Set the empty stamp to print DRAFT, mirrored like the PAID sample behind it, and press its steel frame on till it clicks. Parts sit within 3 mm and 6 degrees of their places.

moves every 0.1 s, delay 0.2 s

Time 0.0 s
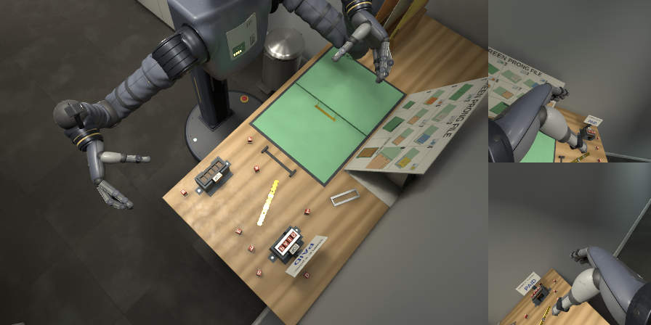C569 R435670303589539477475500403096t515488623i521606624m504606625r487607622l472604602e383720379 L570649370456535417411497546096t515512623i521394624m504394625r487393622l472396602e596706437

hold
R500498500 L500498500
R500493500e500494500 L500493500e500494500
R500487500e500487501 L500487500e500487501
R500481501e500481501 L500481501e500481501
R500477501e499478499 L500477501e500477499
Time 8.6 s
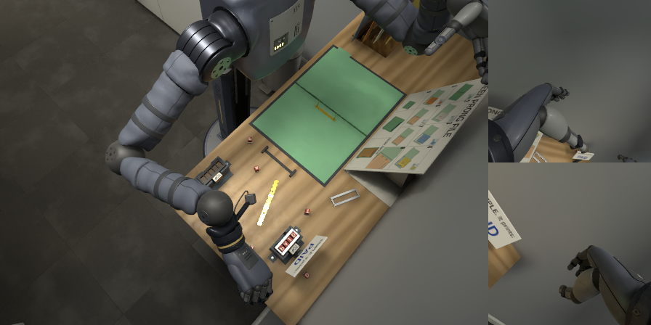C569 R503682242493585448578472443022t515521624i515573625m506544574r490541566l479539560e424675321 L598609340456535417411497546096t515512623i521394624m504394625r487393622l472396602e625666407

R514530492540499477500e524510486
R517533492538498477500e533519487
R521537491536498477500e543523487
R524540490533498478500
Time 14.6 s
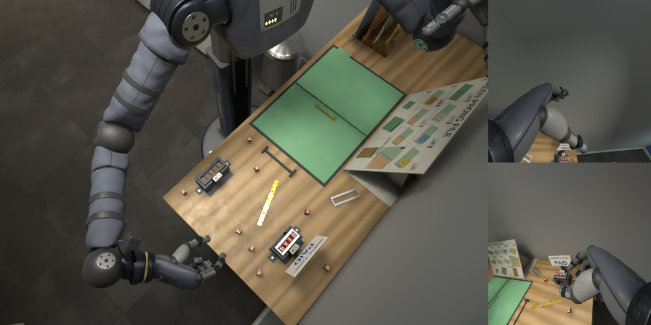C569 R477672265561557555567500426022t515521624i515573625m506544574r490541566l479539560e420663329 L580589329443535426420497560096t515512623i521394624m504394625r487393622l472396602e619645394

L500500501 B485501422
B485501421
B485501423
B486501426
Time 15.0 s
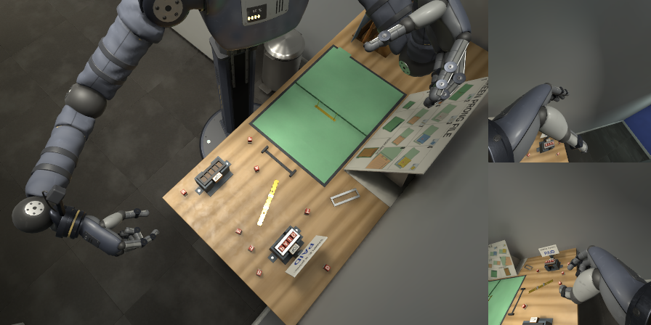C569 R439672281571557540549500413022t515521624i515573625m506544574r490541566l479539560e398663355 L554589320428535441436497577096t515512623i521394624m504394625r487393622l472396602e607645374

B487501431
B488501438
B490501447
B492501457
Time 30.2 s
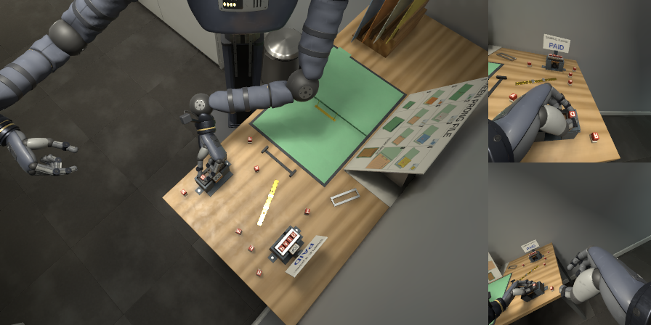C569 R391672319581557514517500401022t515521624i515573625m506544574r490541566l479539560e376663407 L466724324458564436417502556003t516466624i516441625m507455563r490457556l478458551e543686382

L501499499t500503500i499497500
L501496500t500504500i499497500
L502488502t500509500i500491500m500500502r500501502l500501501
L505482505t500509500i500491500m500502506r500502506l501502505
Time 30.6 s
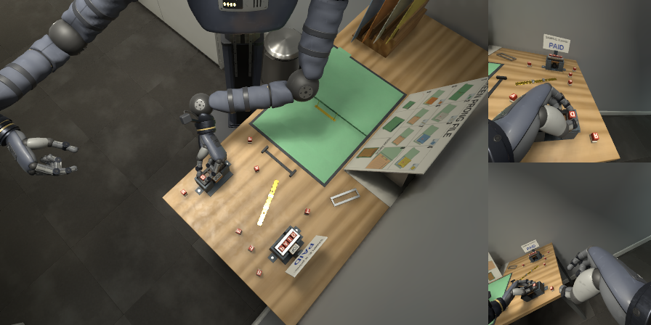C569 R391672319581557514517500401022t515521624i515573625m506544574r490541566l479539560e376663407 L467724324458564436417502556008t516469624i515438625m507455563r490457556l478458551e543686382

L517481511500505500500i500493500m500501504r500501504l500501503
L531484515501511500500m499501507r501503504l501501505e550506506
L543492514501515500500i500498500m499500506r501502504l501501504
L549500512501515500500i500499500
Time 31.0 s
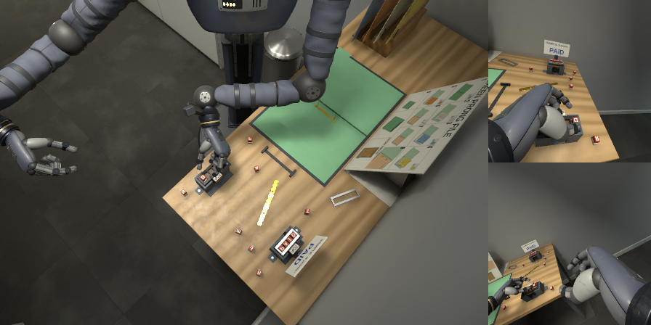C569 R390672319581557514517500401022t515521624i515573625m506544574r490541566l479539560e376663407 L471717328455565438420502560021t516478624i515429625m507456568r490459560l478460555e548686382

L550504511501515499500r500500502l500500502
L548504510501515499500m500500501r499499501e570478506
L548504510501515499500m500500501r499499501l500500501e568471506
L548505510502515499500r500499501e565467510
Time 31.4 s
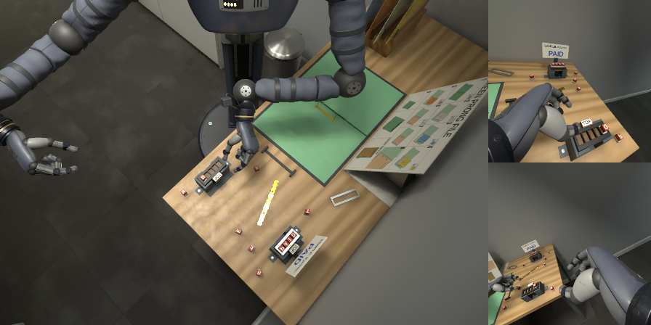C569 R391672319581557514517500401022t515521624i515573625m506544574r490541566l479539560e376663407 L491717333443566451435501576022t516479624i515427625m506457573r491461564l479461559e577685385

L548505510502515499500r500500501e559465514
L544507509501514499500r500500501e551464515
L533515506501513499500
L520523503501511499500
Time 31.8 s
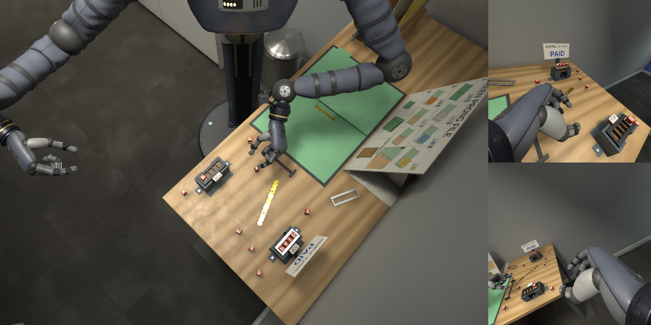C569 R391672319581557514517500401022t515521624i515573625m506544574r490541566l479539560e376663407 L511719337435568466453500588022t516479624i515427625m506457574r490460565l479461560e604672389

L506525499501508499500
L496522497500505499500
L495513498
L498505500
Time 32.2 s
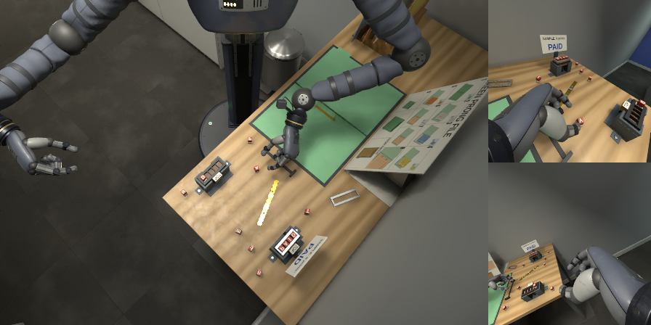C569 R391672319581557514517500401022t515521624i515573625m506544574r490541566l479539560e376663407 L518728339432569476467500594022t516479624i515427625m506457574r490460566l479461560e614664392

hold
hold
L495506498t500497500i500504500
L490512496t500496500i500505500
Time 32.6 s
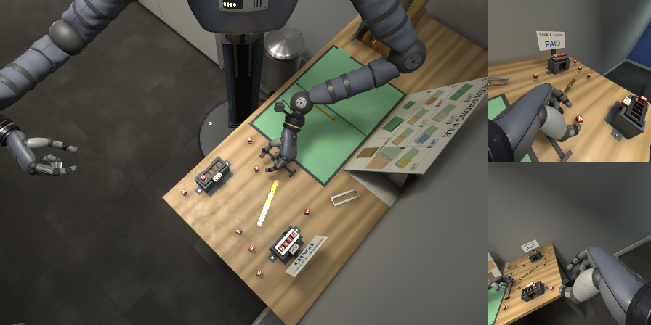C569 R391672319581557514517500401022t515521624i515573625m506544574r490541566l479539560e376663407 L517730338432569476468500595022t516479624i515427625m506457574r490460566l479461560e612666392

L488514496i500505500e487509493
L489513496t499497500i499505500
L491510497t499497500i499505500
L494508498501499500500t499497500i500506500
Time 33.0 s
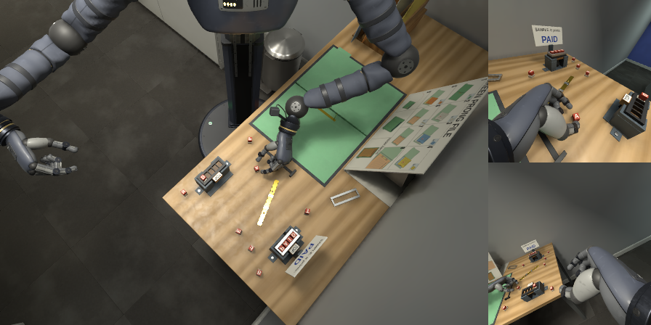C569 R391672319581557514517500401022t515521624i515573625m506544574r490541566l479539560e376663407 L513735337432569477468500595016t516475624i515432626m506457574r490460566l479461560e608669391

L497504499t500496500i501506500
L499501500500500500500t500496500i501506500
Lt500496500i500506500
Lt500496500i500506500
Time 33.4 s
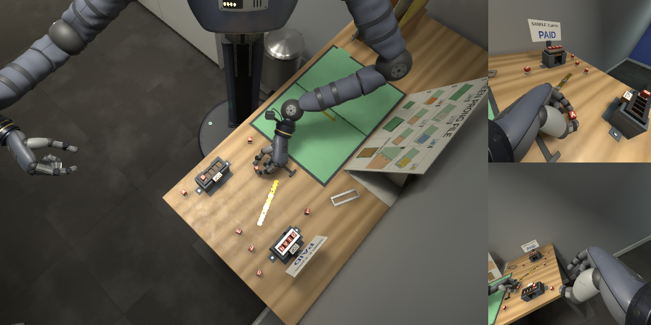C569 R391672319581557514517500401022t515521624i515573625m506544574r490541566l479539560e376662407 L510738336432570476467499594009t515471624i516439626m506457574r490460566l479461560e605672390

Lt500501500i500504499
L500500500t500495499i501507498m500500499r500500499
Lt501489497i502511496m500500497r500500497l501500497
Lt501484495i502513495
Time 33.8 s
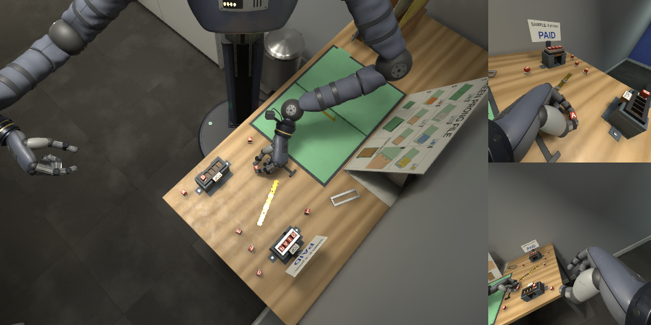C569 R391672319581557514517500401022t515521624i515573625m506544574r490541566l479539560e376662407 L510738336432569477467500594006t515470625i516443626m506457574r490460566l479461560e605672390

L500498500m500500497r500500497
L500487500500499500500t502485496i503514495m500500497r500500497l501500497
L500473500500498500500m500500497
L498461500498493501500m500500497r500500497e505494496
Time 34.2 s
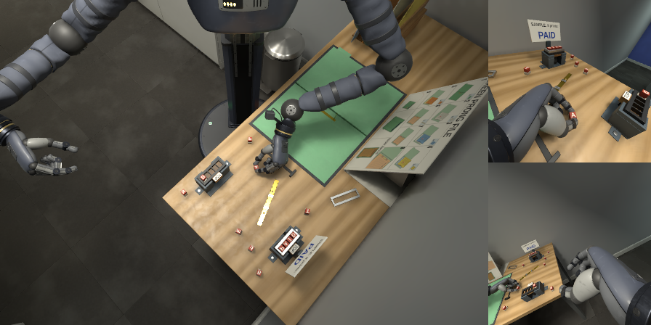C569 R391672319581557514517500401022t515521624i515573625m506544574r490541566l479539560e376663407 L510737336432570476467500594003t515468624i516444626m506456571r490460562l479461557e605672390

L492455500496489502500i501515494m500500497r500499497l500500498e496501496
L478459500494486503500e478515494
L464468497493485503500m500500497r500499498l500499498
L453482495493485503500
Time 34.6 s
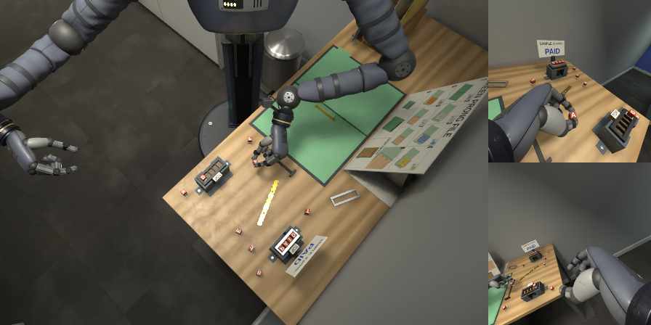C569 R391672319581557514517500401022t515521624i515573625m506544574r490541566l479539560e376663407 L508720336434567466456503590003t515468624i516444626m506456567r490460559l479461554e606670389

L448493494492485502500e432534495
L449498495492486502500m500499498r499499499l500499499e430528496
L453500496492487502500e434520500
L462506497492488501500e443514504
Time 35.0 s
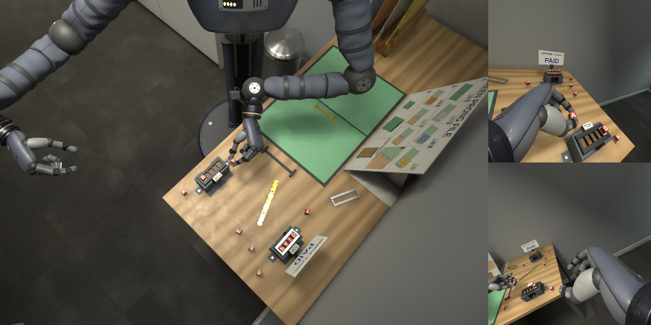C569 R391672319581557514517500401022t515521624i515573625m506544574r490541566l479539560e376662407 L489713333441560445437510577003t515468624i516444626m506456564r490459557l479460552e584683386

L472512499492491501500r500499499l500499499
L485516499495495501500
L495516500
L500511500
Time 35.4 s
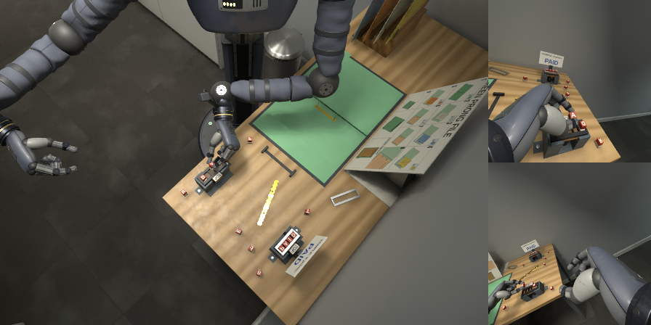C569 R391672319581557514517500401022t515521624i515573625m506544574r490541566l479539560e376663407 L474716332450551430426516565004t515468624i516444626m506455563r490458556l478458551e560690388

L500506500
L500502500500500500500
hold
hold
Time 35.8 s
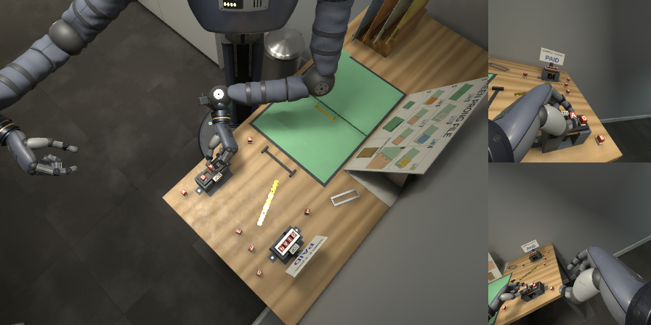C569 R391672319581557514517500401022t515521624i515573625m506544574r490541566l479539560e376663407 L474720332450551430426516565004t515468624i516444626m506455563r490458556l478458551e556691390

hold
hold
L500501500500499500500
L499503500500498500500
L499503500
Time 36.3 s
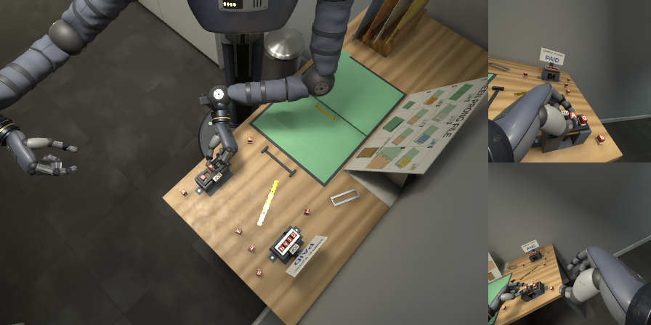C569 R391672319581557514517500401022t515521624i515573625m506544574r490541566l479539560e376663407 L474720332450551430425516565004t515468624i516444626m506455563r490458556l478458551e556691390

L500503500
L501502502
L501502504
hold
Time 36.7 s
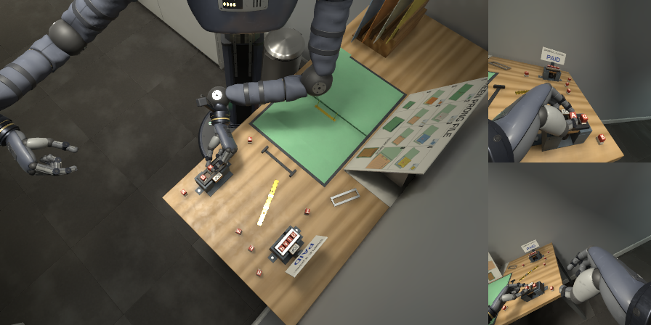C569 R391672319581557514517500401022t515521624i515573625m506544574r490541566l479539560e376663407 L473722332452551429424516563004t515468624i516444626m506455563r490458556l478458551e555691390

L500502500501500500500
L500502498507500500500
L500502496512500500500e501498495
L500503495515500500500e501497493
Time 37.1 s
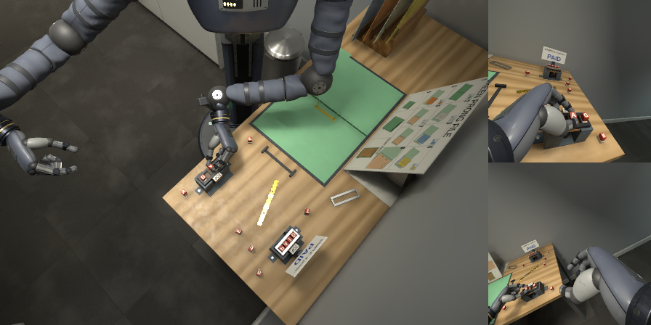C569 R391672319581557514517500401022t515521624i515573625m506544574r490541566l479539560e376663407 L473722332452552430424515564004t515468624i516444626m506455563r490458556l478458551e555691391

L500503494516500499500
L499502495515500500500
L500501498509500500500
L500500500
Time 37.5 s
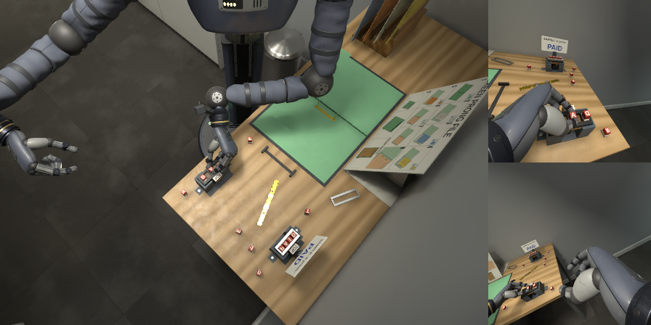C569 R391672319581557514517500401022t515521624i515573625m506544574r490541566l479539560e376663407 L473724331452567443424502565004t515468624i516444626m506455563r490458556l478458551e555690389

hold
hold
R514513496500496501500 Lt502490497i502509497r500499500
R528526492499491502500 L500500500501500499500t500498499i500502499r500499500
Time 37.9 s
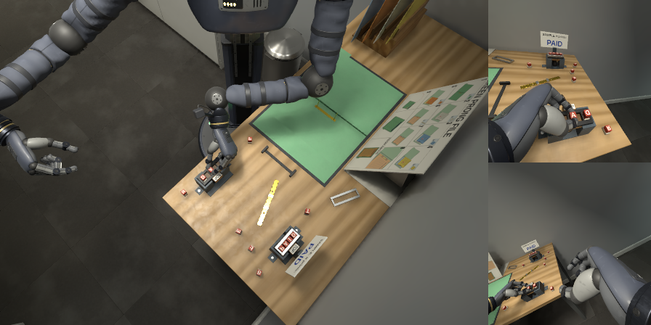C569 R391672319581557514517500401022t515521624i515573625m506544574r490541566l479539560e376663407 L473724330452569446424498565004t515468624i516444626m506455563r490458556l478458551e555690389

R536533490499489503500 Lt500501500i500499500r500501500
R537535490499488503500 Lt500503500i500498500r500501500
R538536490499488503500 L501499500t500503500i500497500
R538536490499488503500 L501496500t500505500i499493500m500500501r500500501l500500501
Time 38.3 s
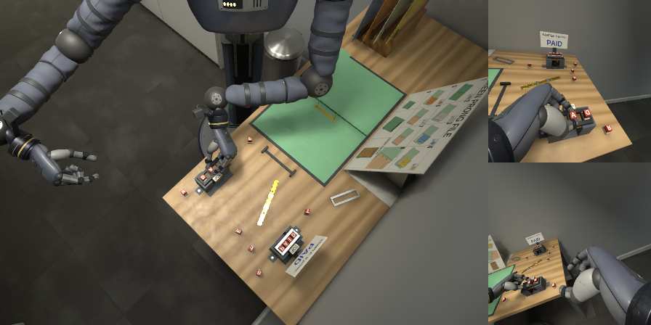C569 R402683316577560523529500404022t515521624i515573625m506544574r490541566l479539560e380666403 L473724330453570447424499565006t515470624i516442626m506455563r490458556l478458551e555690388

R538536490498488503500 L502488501499500501500t500510500i499486500m500502504r500500503l500502504
R539536490498488503500 L504479502499501501500t500507500m500501507r500501503l500501503
R539536490498488503500 L514472502499504501500m500500505r500501507l501502505e521496493
R538536490498488503500 L525470499498507501500m500500503r500501505l500500503e536492490
